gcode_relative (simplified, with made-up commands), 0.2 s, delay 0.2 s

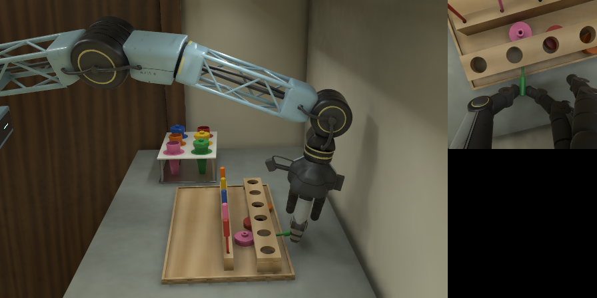R 860 -364 52, -17 11 -98, 49 87 1, 7, tips 0 -17 176, 30 95 176, 0 14 178, -30 95 176. Camera 508 -1234 570, 20 92 -33, 98 -22 -2

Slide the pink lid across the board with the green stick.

G91 G1 X-0.9 Y-0.9 Z0.2 A0.0 B0.0 C0.0 S0.0
